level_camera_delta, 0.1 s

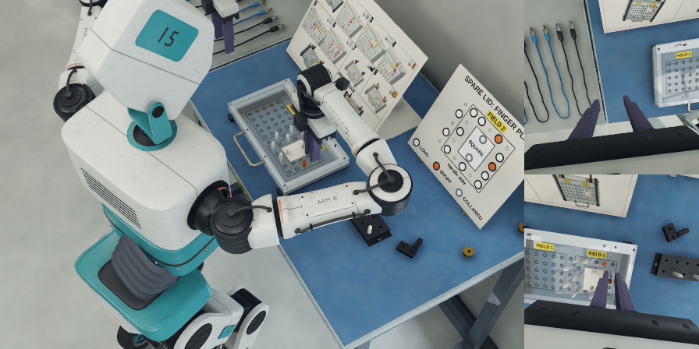R 75 1332 1004, 0 100 0, 46 0 -89, 15. L -151 1274 1347, 0 100 0, 46 0 -89, 56. Base. Camera 1402, -3 82 58, 100 4 0

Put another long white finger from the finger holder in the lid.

R511480484500500500500 L500500500 B500500500
